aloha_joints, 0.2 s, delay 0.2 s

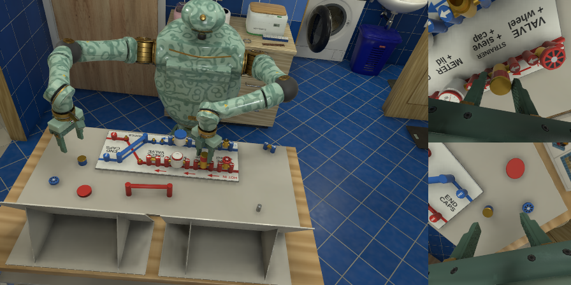R joints 123 55 -109 77 -114 113 -83, 559 -408 173, -1 1 -100, 91 -42 -1, 69. L joints 118 19 -109 98 130 -90 63, 486 57 96, 0 1 -100, 62 79 1, 43. Torso joints 256. Base. Camera 1419 24 1045, -73 5 -68, -3 99 11
[2.059, 0.332, -1.904, 1.713, 2.277, -1.568, 1.100, 0.39, 2.155, 0.963, -1.897, 1.343, -1.998, 1.979, -1.443, 0.63, 0.256, 0.000, 0.000, 0.000]

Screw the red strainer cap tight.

[2.151, 0.301, -2.021, 1.718, 2.317, -1.439, 1.648, 0.39, 2.154, 0.962, -1.896, 1.342, -1.997, 1.979, -1.443, 0.63, 0.256, 0.000, 0.000, 0.000]
